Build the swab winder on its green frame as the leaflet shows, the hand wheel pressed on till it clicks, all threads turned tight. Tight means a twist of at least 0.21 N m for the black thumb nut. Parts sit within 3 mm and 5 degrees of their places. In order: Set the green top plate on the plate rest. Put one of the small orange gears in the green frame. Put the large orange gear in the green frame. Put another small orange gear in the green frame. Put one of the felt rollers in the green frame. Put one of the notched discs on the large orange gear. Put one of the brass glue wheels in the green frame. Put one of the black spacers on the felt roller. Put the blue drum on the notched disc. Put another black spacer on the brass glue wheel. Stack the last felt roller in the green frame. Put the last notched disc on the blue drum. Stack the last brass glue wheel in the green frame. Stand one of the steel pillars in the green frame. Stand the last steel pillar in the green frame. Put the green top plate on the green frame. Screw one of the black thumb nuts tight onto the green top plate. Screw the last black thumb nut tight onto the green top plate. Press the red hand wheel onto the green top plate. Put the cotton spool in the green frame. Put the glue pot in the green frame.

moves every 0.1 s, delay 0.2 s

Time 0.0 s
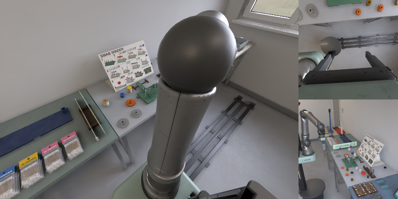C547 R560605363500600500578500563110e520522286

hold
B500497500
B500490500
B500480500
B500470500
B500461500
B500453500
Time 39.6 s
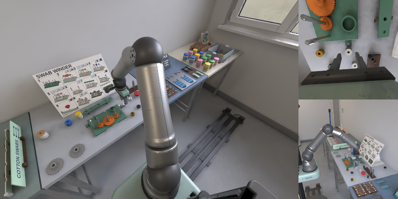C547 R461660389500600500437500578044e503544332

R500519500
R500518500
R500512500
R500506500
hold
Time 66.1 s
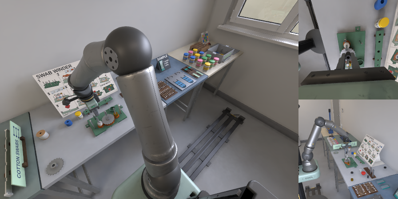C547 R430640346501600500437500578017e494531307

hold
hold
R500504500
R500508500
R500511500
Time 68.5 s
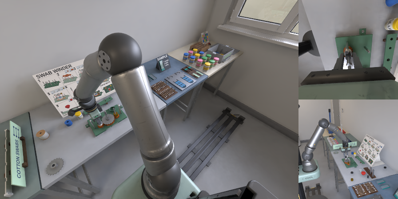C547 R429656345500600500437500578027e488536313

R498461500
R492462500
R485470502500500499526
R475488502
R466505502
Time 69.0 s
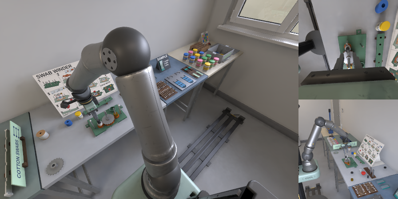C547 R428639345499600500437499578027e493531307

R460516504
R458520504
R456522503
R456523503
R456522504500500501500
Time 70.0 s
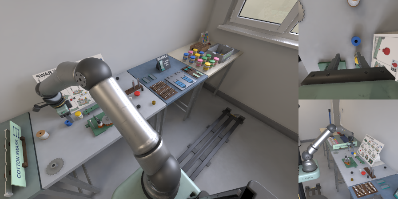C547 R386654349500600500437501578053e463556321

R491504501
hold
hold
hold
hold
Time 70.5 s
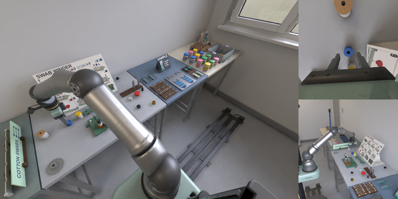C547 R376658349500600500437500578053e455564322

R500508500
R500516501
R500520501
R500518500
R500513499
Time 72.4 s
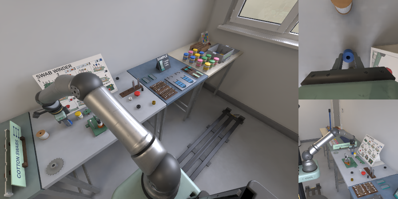C547 R376667350500600500437500578033e453568323

R537474503
R545473504
R547475504
R548478503
R549478503
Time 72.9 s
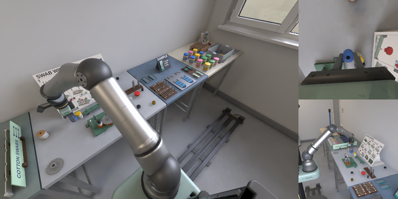C547 R391655351499600500437499578033e466553321

R549478503
R549479503
R549480503
R548481503
R544485503
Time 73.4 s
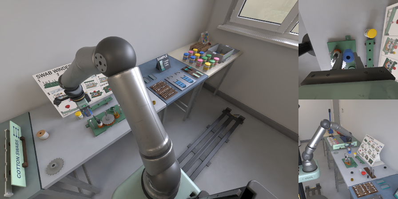C547 R418643352499600500437499578033e486537315

R538491503
R523499502
R510504501
hold
hold
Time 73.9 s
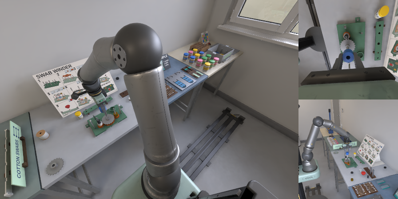C547 R439637353499600500437500578033e499529306

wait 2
R500500500
R500501500
R500504500
R500508500
R500512500
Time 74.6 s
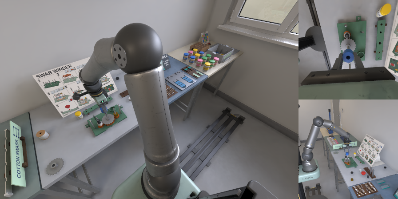C547 R440638353500600500437500578033e499529306

R500516500
R500525500
R500532500
R500529500
R500521500
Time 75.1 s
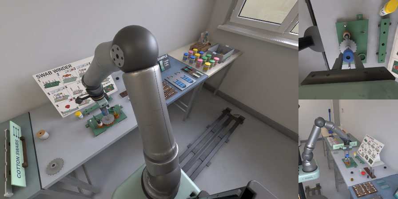C547 R440646353500600500437500578033e497532310

R500511500
hold
hold
R500501499500500500511
hold
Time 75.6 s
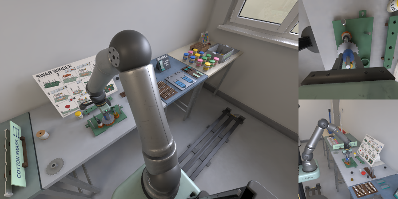C547 R440655354500600500437500578033e494535315

R500500500
hold
hold
R500500500
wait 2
R500490500
R500479500
R500466500
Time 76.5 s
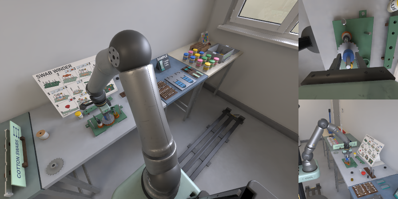C547 R440656353500600500437500578044e494535315

R501459501
R503464504
R505477508500500500492
R510495516
R516508522
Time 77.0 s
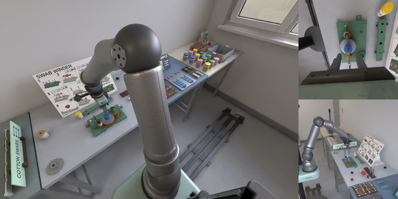C547 R441639354500600500437500578044e499530307

R522511532
R527507540
R530507544
R530508544
R529510543
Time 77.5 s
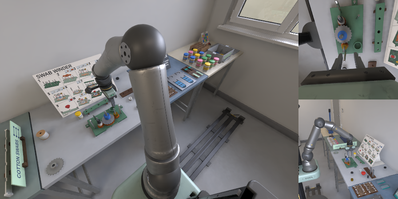C547 R450640368500600500437500578036e502532313

R529512542
R529513542
R529514542
R529515542
R529515541
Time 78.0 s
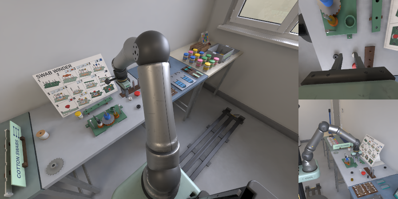C547 R467645392500600500437500578036e507539326

R528515541
R528515542
R528514541
R526513537
R520510529
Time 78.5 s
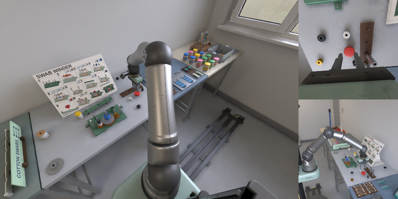C547 R483654415500600500437500578036e513552341

R513507519
R506503509
hold
hold
hold
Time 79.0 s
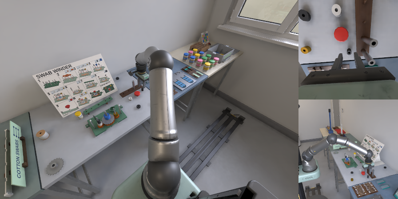C547 R492658428500600500437500578036e516562349

R500500500
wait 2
R500508501500500500497
R499515502
R499520502
R500519501
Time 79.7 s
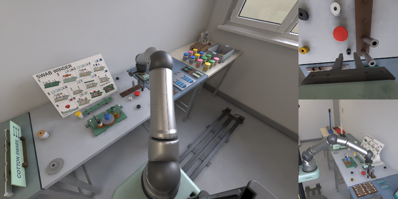C547 R492661429500600500437500578033e516563350

R500514500
R500506500
hold
hold
R500500500500500500478
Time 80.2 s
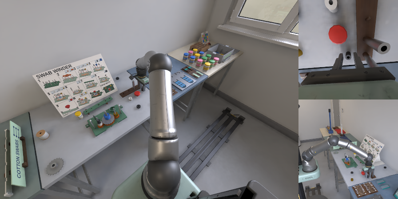C547 R492668429500600500437500578033e515566352

hold
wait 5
R499500500500500500493
hold
R500500500
hold
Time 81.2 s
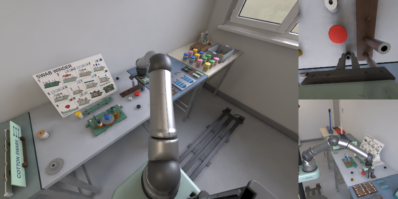C547 R492668429500600500437500578017e515567352

R500498499
R498491496
R495482491
R487476479
R479475467
R475476460
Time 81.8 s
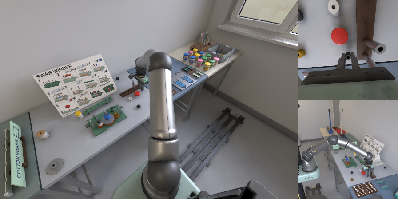C547 R491664427500600500437500578017e515563350

R474479457
R474481456
R473482455
R473482456
R473482456
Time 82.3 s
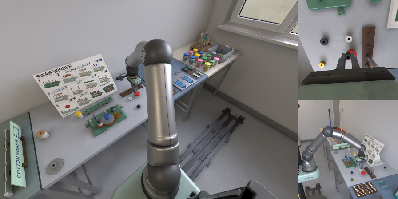C547 R478651406500600501437499578017e511546335

R474483456
R474483456
R473484456
R473487456
R475495459
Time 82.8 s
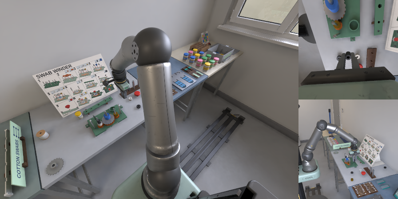C547 R463642382500600501437499578017e506534318

R479502466
R487506479499500500500
R495507492
R499505499
hold
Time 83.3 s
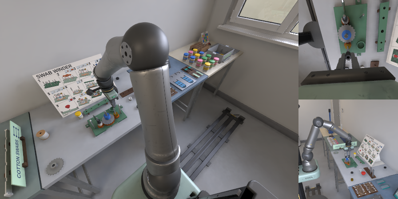C547 R451640362500600500437500578017e503530308

hold
hold
R500504500
R500508500
R500511500
R500513500
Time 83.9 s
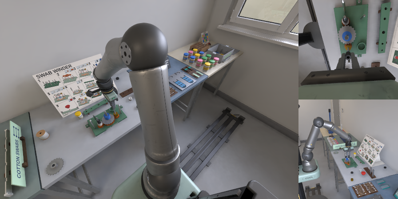C547 R451642362500600500437500578017e502530309

R500521500
R500527500
R500525500
R500518500e498507512
R500509500
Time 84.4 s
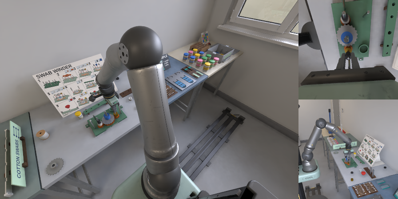C547 R451652362500600500437500578017e500533315

hold
hold
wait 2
R500501500500500500510
hold
hold
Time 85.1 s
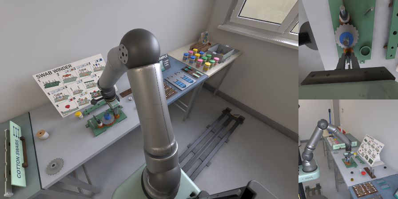C547 R451656362500600500437500578017e499535318

hold
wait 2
R500490500
R500479500
R501467501
R502460503
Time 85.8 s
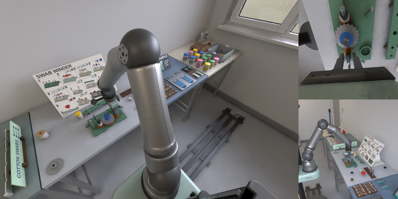C547 R451655362500600500437500578027e500535317

R505464510
R508475518500500500517
R512494528
R516510535
R518522539
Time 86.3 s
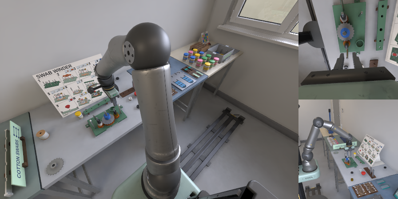C547 R453637366500600500437500578038e504530310

R518526539
R518528538
R518528538
R517527537
R515526534
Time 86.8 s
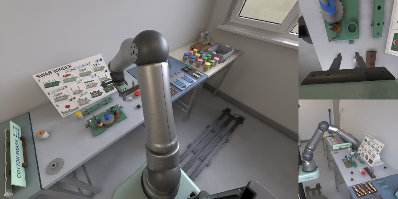C547 R462648387500600500437500578044e506539325

R512520525
R508512516
R504505508
R501502503
hold
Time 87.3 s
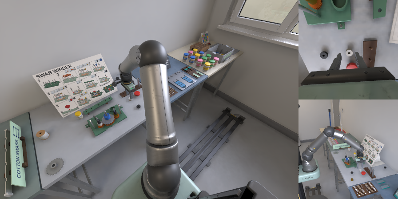C547 R470660402500600500437500578044e507549338

hold
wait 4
R499500499
hold
hold
hold
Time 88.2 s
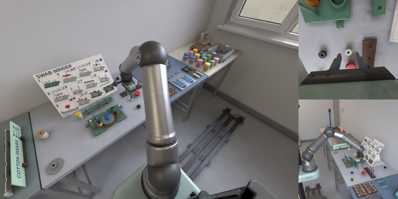C547 R470660403500600500437500578044e507550338

R500507500
R499514500
R499519500
R500518499
R500513499
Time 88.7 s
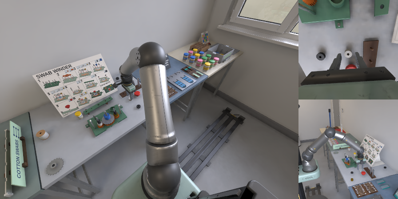C547 R469664403500600500437500578044e507551340

R500506500
hold
R500500500
R500500500500500500478
hold
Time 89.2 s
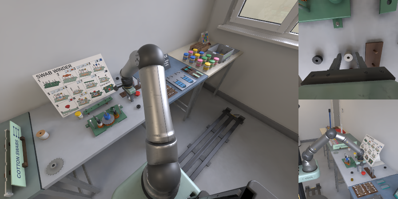C547 R469669403500600500437500578044e506553342

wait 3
R500500500500500500494
hold
hold
R498492497
R494483492
R487477481
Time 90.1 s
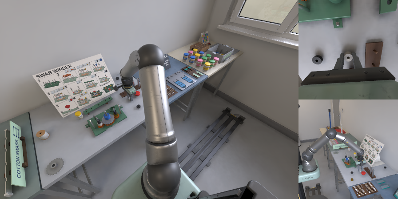C547 R470669402500600500437500578026e506553342

R480477470
R476476464
R475475463
R474475463
R474476463
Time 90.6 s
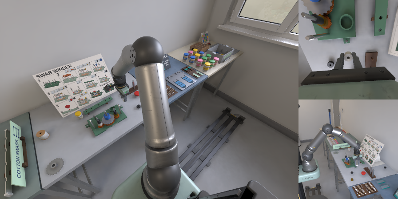C547 R460656389500600500437500578026e503544332

R474477463
R474477463
R474478463
R474480461
R473487460
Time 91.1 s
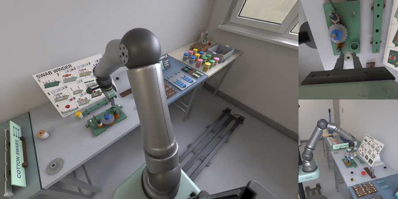C547 R446643368500600500437500578026e500534317

R472496460
R474504464
R480508470
R488509482
R495507493
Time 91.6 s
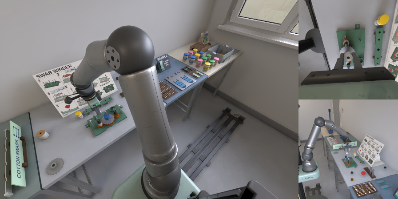C547 R431640348500600500437500578026e495531307

R499504499
hold
hold
R500504500
R500508500
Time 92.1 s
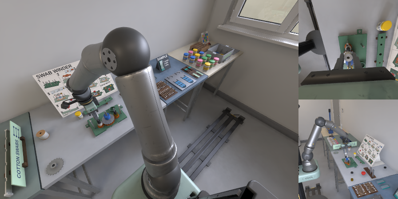C547 R429642344500600500437500578026e493531307

R500512500
R500514500
R500516501
R500515500
R500510500
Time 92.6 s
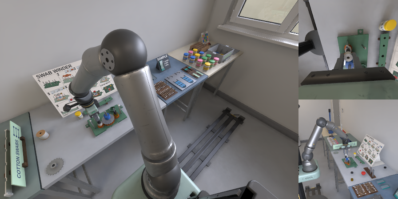C547 R429648344500600500437500578026e491533309

hold
hold
R500500500500500500510
hold
hold
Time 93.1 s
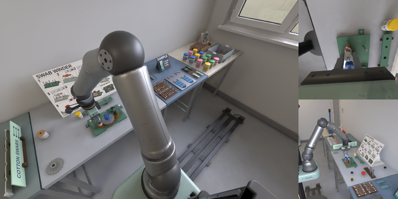C547 R429651345500600500437500578031e490534311

hold
R500490500
R500478499
R497467496
R493465491500500500508
R487480483
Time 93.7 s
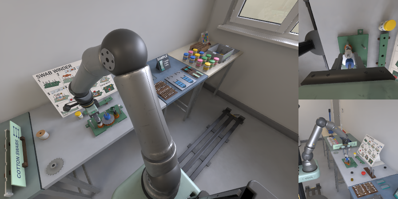C547 R429645344500600500437500578036e492533309

R480499474
R474513467
R471518461
R470520459
R469520459
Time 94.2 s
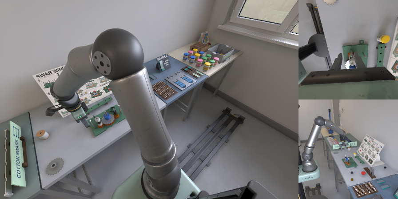C547 R419641331500600500437500578044e490531304

R469519458
R469518458
R469518458
R469519459
R470518460
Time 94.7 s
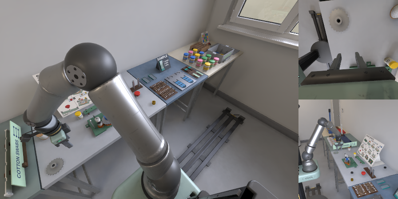C547 R402651308500600500437500578044e475537302

R472517462
R478513470
R486508481
R493504491
hold
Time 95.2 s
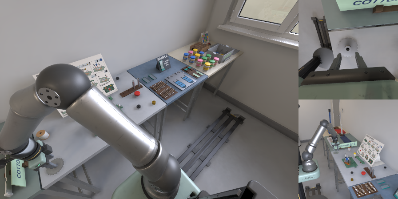C547 R387660289500600500437500578044e459545297

hold
hold
hold
R500506501500500500497
R499512501
R499517501
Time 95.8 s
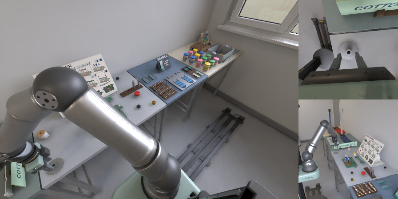C547 R386661288500600500437500578044e457546296

R499517500
R500512500
R500505500
R500502500
R500501500
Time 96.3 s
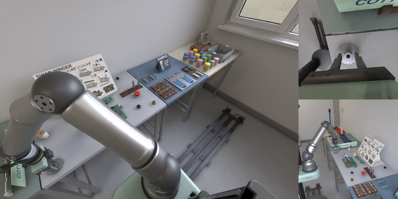C547 R386668288500600500437500578041e454550297

hold
R500500500500500500477
R500500500
hold
hold
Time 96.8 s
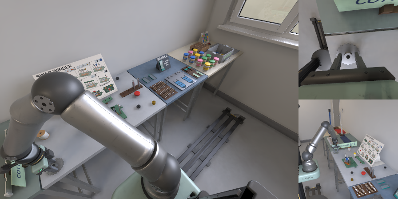C547 R386669288500600500437500578035e453550297

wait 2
R503491503500500500490
R507483508
R515478518
R522476529
R528475534
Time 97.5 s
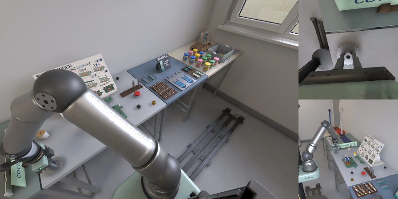C547 R387665290500600500437500578024e456548297

R529476535
R529477536
R529477536
R529477535
R530477536
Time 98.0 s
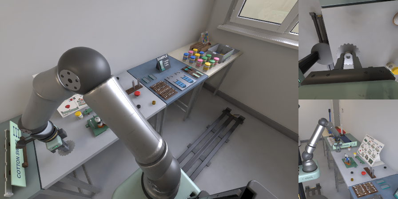C547 R402652307500600500437500578024e473537302

R530480537
R531483537
R531487538
R532490539
R532494540
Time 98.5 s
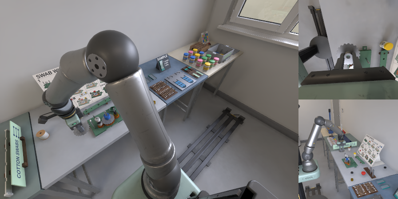C547 R418641327500600500437500578024e489531302

R532496539
R529499536
R524501530
R515503519
R507504509
